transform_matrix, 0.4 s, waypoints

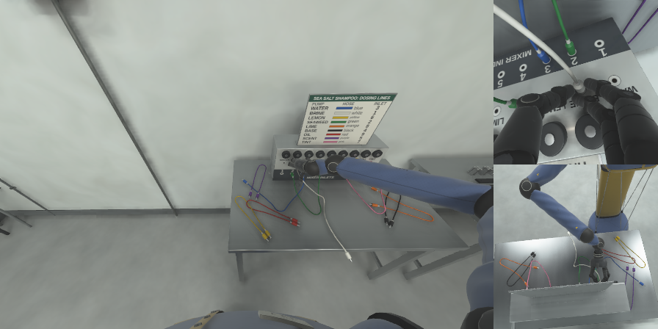R 889 -336 1037, 77 -2 -64, 24 94 25, 4, tips 0 -13 176, 15 23 179, -15 3 175. Base. Camera 140 -10 1748, 73 -1 -68, -1 -100 0
matrix: -0.593 0.237 0.770 0.889 0.345 0.938 -0.023 -0.336 -0.728 0.252 -0.638 1.037; gripper: 0.004; thumb: 0.000 -0.013 0.176; index: 0.015 0.023 0.179; middle: -0.015 0.003 0.175
base: 0.000 0.000 0.000

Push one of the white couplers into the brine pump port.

matrix: -0.565 0.239 0.790 0.880 0.353 0.935 -0.031 -0.330 -0.746 0.261 -0.612 1.037; gripper: 0.024; thumb: 0.000 -0.023 0.177; index: 0.015 0.024 0.178; middle: -0.015 0.021 0.177
